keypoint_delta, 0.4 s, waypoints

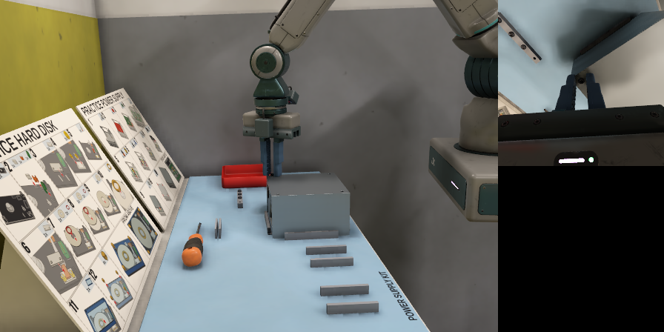R 40 258 1015, 0 100 1, 88 1 -48, 14. Base. Camera 369, -1 24 97, 100 3 0

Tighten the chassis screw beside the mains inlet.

R500501500499499468501499531 B500500500
